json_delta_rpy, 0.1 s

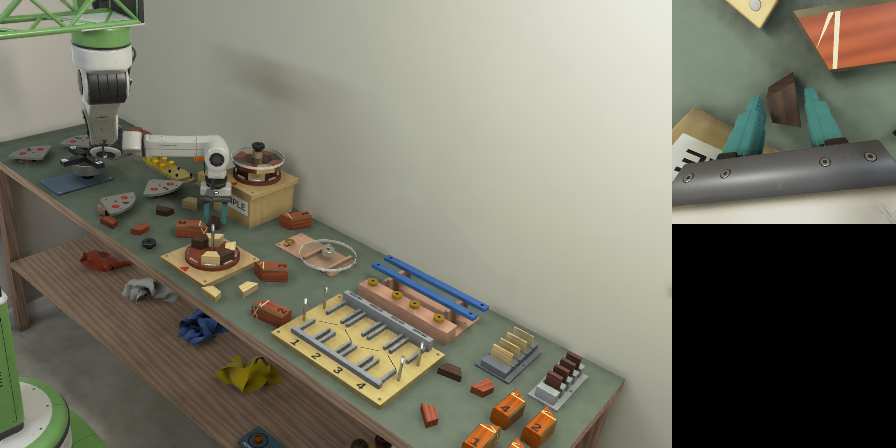R 692 5 32, 0 0 -100, -78 62 0, 44. Base. Camera -528 -1588 1126, 66 58 -48, 70 -71 10

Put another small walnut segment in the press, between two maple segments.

{"arm": {"position": {"x": 0.0, "y": 0.1, "z": -0.3}}}
